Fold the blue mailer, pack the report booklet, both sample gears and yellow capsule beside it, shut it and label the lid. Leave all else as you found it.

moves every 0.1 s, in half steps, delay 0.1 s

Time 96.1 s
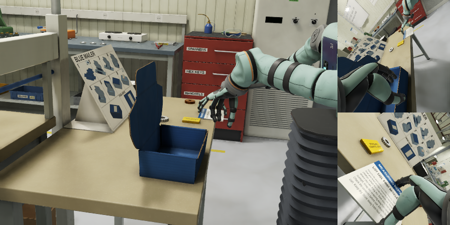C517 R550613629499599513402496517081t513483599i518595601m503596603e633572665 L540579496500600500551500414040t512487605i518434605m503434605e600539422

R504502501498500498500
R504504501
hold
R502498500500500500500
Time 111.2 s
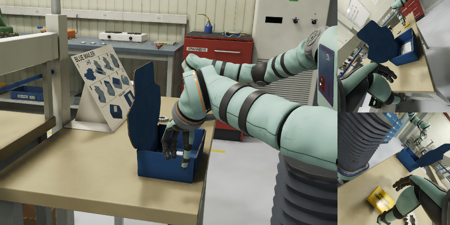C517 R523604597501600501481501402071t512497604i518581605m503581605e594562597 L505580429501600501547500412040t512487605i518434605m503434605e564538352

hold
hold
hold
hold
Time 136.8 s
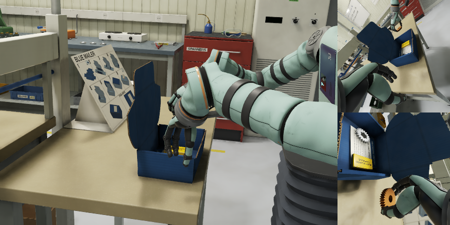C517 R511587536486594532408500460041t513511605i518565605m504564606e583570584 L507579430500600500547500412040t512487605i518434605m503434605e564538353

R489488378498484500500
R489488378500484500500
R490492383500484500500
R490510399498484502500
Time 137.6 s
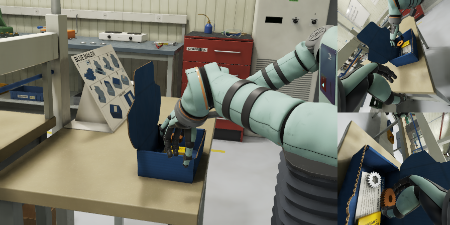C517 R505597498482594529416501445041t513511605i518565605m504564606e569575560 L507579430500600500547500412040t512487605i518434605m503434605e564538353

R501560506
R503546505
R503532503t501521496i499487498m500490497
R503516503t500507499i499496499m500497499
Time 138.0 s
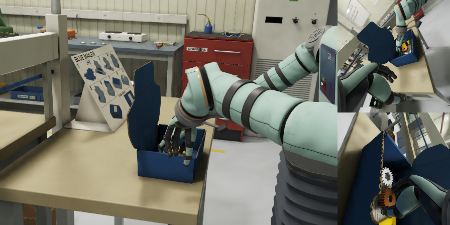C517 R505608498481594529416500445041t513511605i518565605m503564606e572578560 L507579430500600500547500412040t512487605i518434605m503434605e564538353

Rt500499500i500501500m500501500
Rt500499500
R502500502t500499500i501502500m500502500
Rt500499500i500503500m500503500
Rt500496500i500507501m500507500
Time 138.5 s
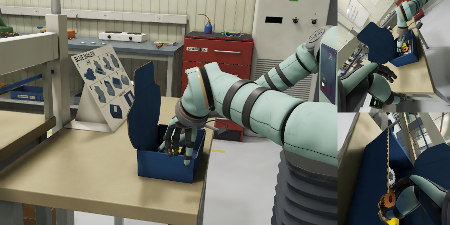C517 R505609498481594529416500445046t513508605i518566605m503567606e572578560 L507579430500600500547500412040t512487605i518434605m503434605e564539353

Rt500491500i500514501m500510500
Rt500493500i500515500
Rt500497500i500514499
hold
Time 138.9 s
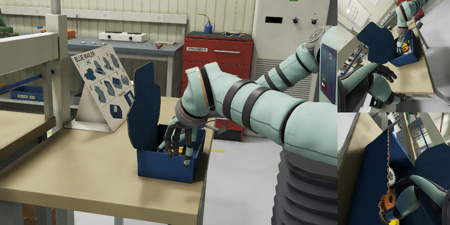C517 R505609498481594529416500445064t513501605i517580605m503576606e572579560 L507579430500600500547500412040t512487605i518434605m503434605e564539353

Ri501504499
Rt500501500i501501499
Ri501499500
Ri500498500
Ri500496501
Ri500495501
Ri500495501
R502498502i500495501
R502476502i500495500 L492486517505514503500t500505500i500495500m500495500
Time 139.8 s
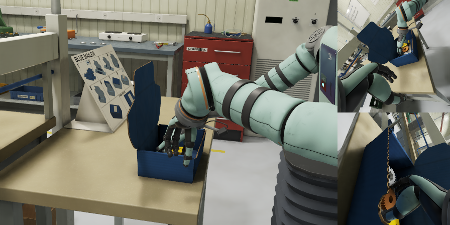C517 R505609498481594529416500445064t513502605i518581605m503576606e572579560 L507579430500600500547500412040t512487605i518434605m503434605e564538353

R502436502i500495500 L476466544514538511500t500508500i500493500m500492500
R501408504500498500500 L461454561519552515500t500505500i500496500m500496500
R502400509498494500500 L458450566521556515500t500508500i500493500m500493500
R502404529494482499500t500498500i500503500m500502500 L458450568523558517500t500504500i500497500m500497500
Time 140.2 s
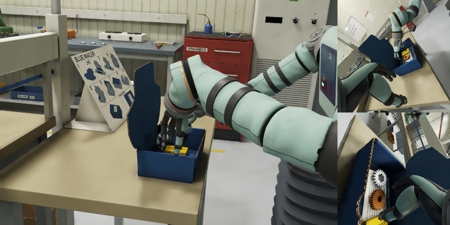C517 R505594499480594528417499444061t513502605i518576605m503577606e568574561 L501572440494599512519513403051t512493605i518429605m503429605e553546362

R502412562487462501500 L460450567523558517500t500508500i500492500m500492500
R504422589481444502500 L458452568521558515500t500506500i500494500m500493500
R505432604477436501500e549464599 L455456572519558515500
R502436607475434501500t500497500i500502500m500503500e546468578 L449464572514558511500
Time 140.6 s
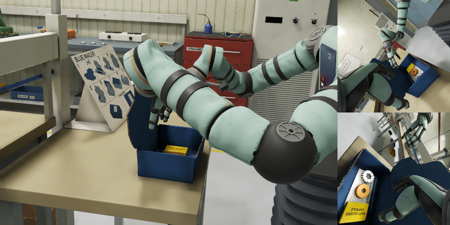C517 R505577512474596511439492421065t513501605i518578605m503578606e574565580 L490562456493594532472529408067t512501605i518421605m503421605e536549381

R498436606475434502500i500502500e531468554 L440474573507558506500
R493438601475434502500e507462532 L452484557503544503500
R489440594477432501500e479452512 L479492528500520502500
R472448561481434502500
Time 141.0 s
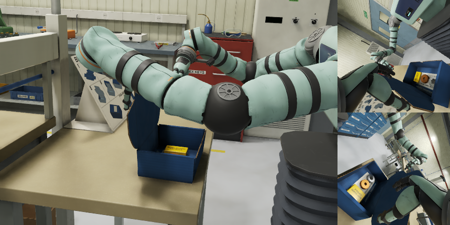C517 R504564534475595480485475404070t512498605i518580605m503581606e576557588 L480557470504592539440533428070t512502605i518420605m503419605e524540405

R442464511487436501500 L504498493500498502500
R436478483496446499500
R465488484502472500500
L502496498
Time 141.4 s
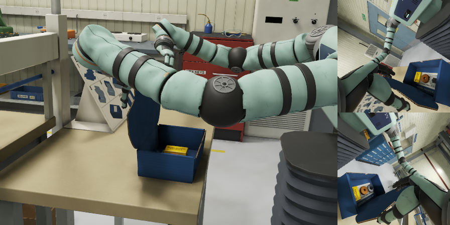C517 R494557537488592463526467409070t512498605i518580605m503581606e560543576 L480558469503592538439532427070t512502605i518420605m503419605e524541405

hold
R505496505
hold
hold
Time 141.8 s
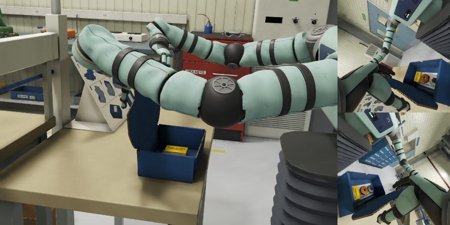C517 R494557537488592464527468409070t512498605i518580605m503581606e559543576 L480557470503592538439532427070t512502605i518420605m503419605e524541405

hold
hold
R506496499 L504496499
hold
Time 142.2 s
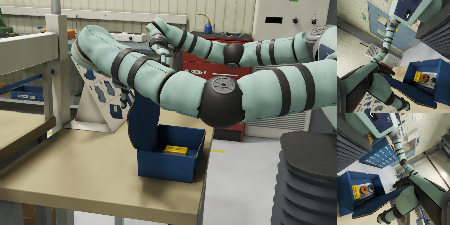C517 R493557537488593464527468409070t512498605i518580605m503581606e560543576 L480557469503592538440532427070t512502605i518420605m503419605e524541404

hold
hold
R498520489498500500500 L501520506
R495542478t500502500i500497500m500498500 L501542515t501499500i500503500m500503500
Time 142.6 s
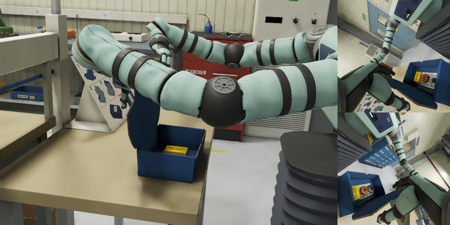C517 R493558537487592464527468409070t512498605i518580605m503581606e559544576 L480558470503592538440532427070t512502605i518420605m503419605e524542405

R493550476t500504500i500496500m500496500 L502550519t501497500i500504500m500505500
R497544479500504498500t500504500i500494500m500493500 L504544519498496498500t500494500i500505500
R505526487500528490500t500504500i500494500m500496500 L510524510496472491500t500492500i500505500m500505500
R514506491502552482500t500506500i500492500m500494500 L518504502491448484500t500495500i500507500m500507500
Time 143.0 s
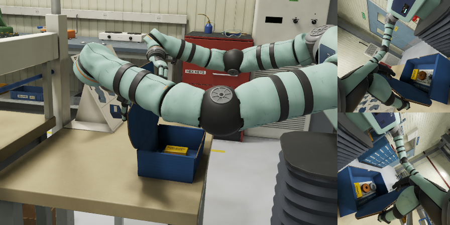C517 R492569532489593464522467408062t513502605i518575605m503576606e561551574 L480568474504593538443533425061t513498605i518424605m503423605e526548405

R521496490501562480500t500511500m500494500 L523494499492438482500t500492500m500510500
R521494488500566482500t500511500i500493500m500492500 L524494501491434484500t501491500i500507500m500507500
R520496486504564482500t501511500i500495500m500488500 L524494503489436485500t501490500i500510500m500511500
R520496484508558483500t502510500i500493500m499488499 L525494508489442487500t502491500i500512500m500512500
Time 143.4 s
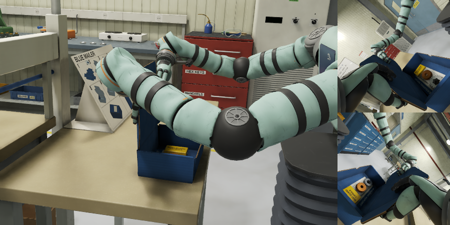C517 R495569530487595472473469409048t510509605i518567605m504571606e572557584 L484569474499595531488530405047t511491605i518432605m504431606e532552391

R518496484507538489500t503510500i500489500m499487499 L524496510490460491500t502491500i500512500m500513500
R514496483505518495500t503497500i500488500m499487500 L521496509492480498500t503499499i500501499m500500499
R511496486502502500500i500488500m500488500 L517494508497498503500t503492499i499502499m500498499
R511494488501490506500t503504500i500500499m500501500 L515494506503512505500t503484497i499505498m500499498
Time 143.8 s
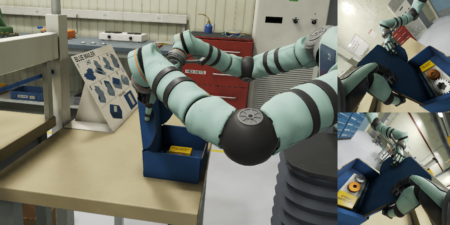C517 R498569527487597480450476417033t510510605i518556605m503556606e575556587 L488569475496597523513524404035t510489605i518442605m504441605e533550387

R510496490500482510500t503516498i500498498m500502498 L515494506506518508500t503480497i499508498m500502499
R510496490498480510500t503526496i500495497m500501498 L513494505506520510500t503479495i500511497m500508498
R508496494499486506500t503525495i500492497 Lt503482496i500509498m500508499
R502498502500504498500t502521495i500491498m500495499 L500498498498494498500t502485496i500508498m500508499
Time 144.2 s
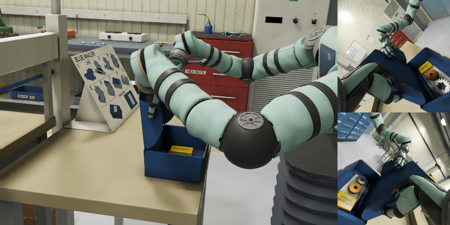C517 R500569525484596478461473412021t512519604i518551603m503555604e575558587 L490568476494596527500527404015t512475603i517451602m504444603e534552387

R499496504t502516496i499493499m500494499 Li500505499m500505500
Rm500494499 Lt501490497i500505500m500505500
Rt501510497i500496499m500495499 Lt501491497i500504500m500505500
Rt501510497i500495499m500495500 Lt501490497i500505499
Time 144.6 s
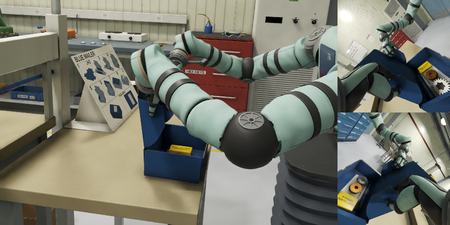C517 R500569526485596479458474413002t514531602i517544602m503549603e575557587 L490569476494596526504526404002t513469602i517457602m504451603e534551387

Rt501511496i500494498 L504494501502504500500t502489496i500506498m500504499
R505494497499494504500t501511496i500493498m500496500 L505492503502508502500t502488496i500507498m500504499
R505494495499490506500t501512495i500492497m500496499 L507492504503510505500t502487495m500504499
Rt502513495 L505492503t502486495i499507497
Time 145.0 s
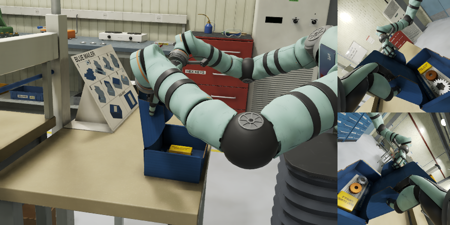C517 R500569525484596478461473412000t513532602i518543603m503545603e575558587 L490568476494596527501527404000t513469602i518458603m504454603e534552387

Rt502514495i499491497 Lt502485495i499508497m500504500
L504494501500502500500
Rt501515495m501497500 Lt502484494i499509496m500504499
Rt501516494i498490496 Lt502483493i498510496m500504498
R509498496500504502500 L508498502502496502500t502482493m500504498
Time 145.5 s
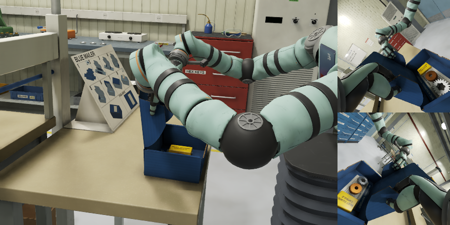C517 R500568525483596477462473412000t514531603i519542604m504543604e575558587 L490568477494596528499528404000t513469603i519459603m504456604e534552387

R528508492498518510500 L528506502506478508500
R546516488496526519500 L547512500511468517500i499511495
R555518486497514530500 L556514496515480526500
R552524487500502537500 L553520494515496534500
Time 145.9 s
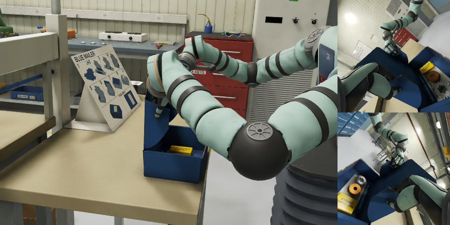C517 R506571524470593479454467418000t512532603i517542604m504544604e586566590 L496570477481593531511533406000t512469603i517459604m503456604e542557379

R545532490501496539500 L547530492512504538500
R541540493503492540500 L541536491512508538500
R536544494505492540500t504516494i499489495m500496498e580566475 L537540492510508539500
R532548493507492541500e579562469 L532546493509508541500
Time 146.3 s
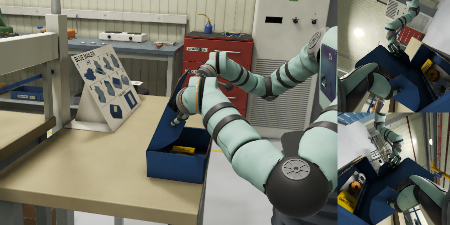C517 R515577522445580478469456416000t512532603i517542604m504544604e604579588 L506576475457581541497544410000t512468603i517459604m503456604e556569373

R528552494508492539500 L528550494509508541500
R521548497507494534500 L521544497507506534500
R511528498506496520500 L511524498504504519500
Lt504483493i499513493m500503499
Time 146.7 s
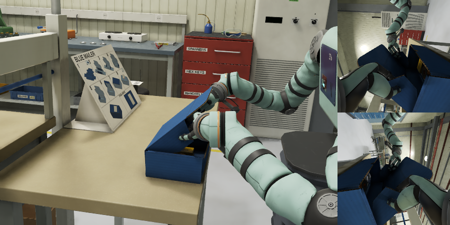C517 R521586521426564479485454412000t511533603i514543604m504544604e616587583 L511585474440564548481546414000t512468603i517458604m503456604e567576370

R500504500500500500500
Rt505514494i502488494 L500500500498500500500
L500500500
hold
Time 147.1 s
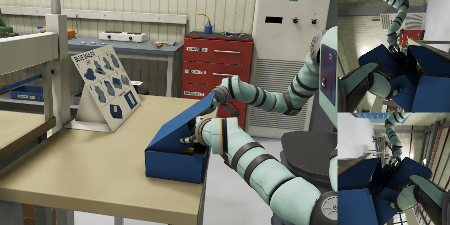C517 R521586521425563479486454412000t512533603i515543604m504544604e617587583 L511585474439563548480546414000t513468603i518459604m503456604e567576370

L500500502493504503500t502489496i499508496m500502499
L500500500475520513500t500497499i500502499m500501500
L498498498463528520500t500501500i500499500m500499500e437432488
L497498497475518513500t500501500i500499500m500498500
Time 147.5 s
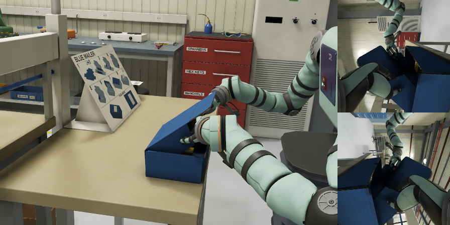C517 R521586521425563479486454412000t512532603i516542604m504544604e617587583 L511585474439565546469534411000t513469603i519458605m503457604e560568368

R500502500 L507496497t499501500i500498500m500497500
L530488493t499502500i500498500m500496500
L554482490t500506500i500490501m500491501
L562478488t500510500i500486501m500488501
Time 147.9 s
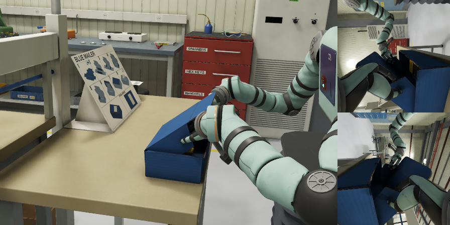C517 R521586521425563479486454412000t512533603i516542604m504544604e617587583 L516584473439566544464527411007t512474604i519455605m503453604e562566365

L552480477t501511500
L526488450499500496500t500506500i499493500m500494500
L498496426499496487500t500501500e530418441
L481496422500486465500t500501500i499495500m500495500
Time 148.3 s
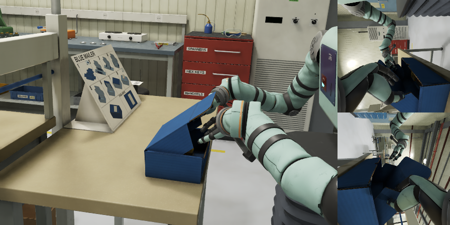C517 R521586521425563479486454412000t512532603i516542604m504544604e617587583 L524581464441568544465527410029t513484604i518442605m503442605e569556356

Rt505514494i501487493 L475484437497478448500
L476458470496470446500t500506500i500491500m500491500
L477434503495464452500t500502500i500497500m500497500
L481414529495464460500t500507500i500493500m500493500
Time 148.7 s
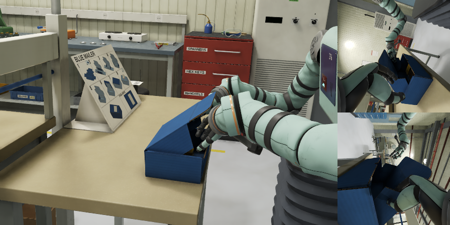C517 R521586521425563479486454412000t512532603i515542604m504544604e617587583 L520576453462586533494533406037t513486604i518436605m503436605e564539353

L485408550495462468500t500502500i500498500m501498500
L490422572496460474500t500508500i500492500m501492500
L496444591501462478500t500502500i500498500m500498500
L502470607506466483500t500507500i500493500m500493500
